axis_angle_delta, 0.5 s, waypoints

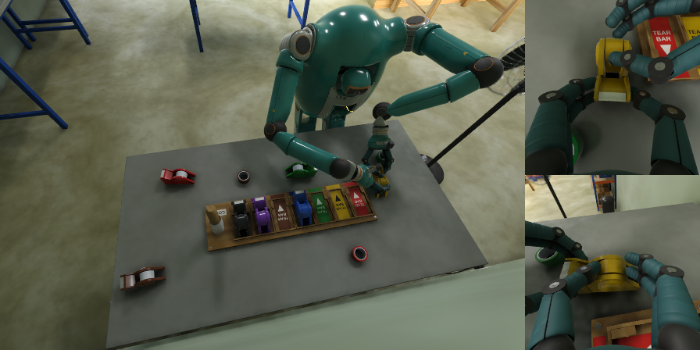R 519 26 61, 10 87 -48, 99 -12 0, 34, tips 0 -25 145, 12 25 146, -12 27 147. L 454 39 39, 68 -7 -73, -11 -99 0, 38, tips 0 28 145, 12 -28 146, -12 -28 146. Base. Camera 872 -544 879, -49 12 -87, 18 98 3

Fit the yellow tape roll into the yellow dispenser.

right position: -0.8 -3.5 6.4; rotation: -0.86 -0.16 -0.48 0.4; gripper: 3.6; thumb: 0.0 -0.2 0.0; index: 0.0 0.1 0.0; middle: 0.0 0.0 0.0
left position: 0.0 0.1 -0.2; rotation: -0.16 0.80 0.57 0.3; gripper: 2.4; thumb: 0.0 -2.5 -0.9; index: 0.0 2.0 -0.6; middle: 0.0 1.9 -0.6
